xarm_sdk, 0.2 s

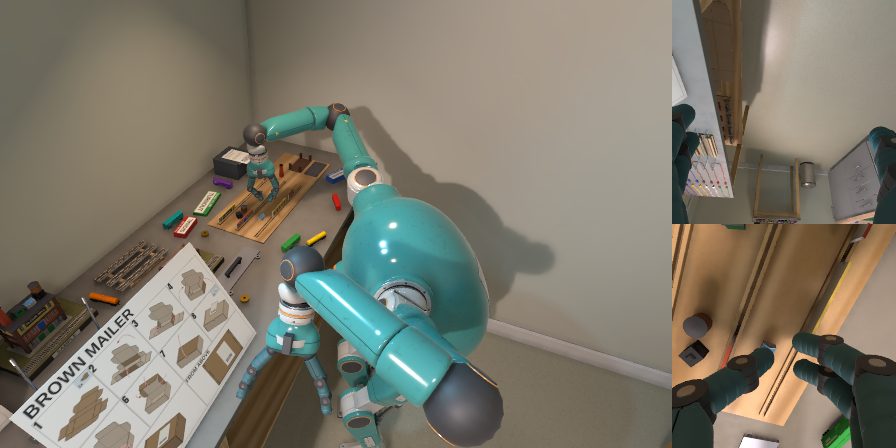R 399 -395 82, -9 0 -100, -100 -2 9, 14, tips 0 -16 145, 12 14 147, -12 14 146. L 299 381 207, 12 46 -88, -96 27 1, 126, tips 0 75 145, 12 -74 147, -12 -74 147. Base. Camera 273 717 866, -9 -77 -63, -100 6 6
right.set_servo_cartesian([399.0, -395.4, 81.6, 174.9, -0.1, -88.7])
right.set_gripper_position(91)
right.move_thumb(0.0, -16.1, 145.0)
right.move_index(11.5, 14.5, 146.9)
right.move_middle(-11.5, 14.5, 146.4)
left.set_servo_cartesian([299.2, 381.3, 207.4, 179.5, 28.7, -105.7])
left.set_gripper_position(850)
left.move_thumb(0.0, 75.2, 145.4)
left.move_index(11.5, -74.1, 146.5)
left.move_middle(-11.5, -74.1, 146.5)
base.move(0.0, 0.0, 0.0)

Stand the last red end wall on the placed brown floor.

right.set_servo_cartesian([361.4, -443.5, 76.7, 175.0, -0.1, -102.9])
right.set_gripper_position(90)
right.move_thumb(0.0, -15.9, 145.0)
right.move_index(11.5, 15.1, 146.9)
right.move_middle(-11.5, 14.4, 146.3)
left.set_servo_cartesian([299.1, 381.5, 207.4, 179.4, 28.7, -105.7])
base.move(0.0, -0.1, 0.0)
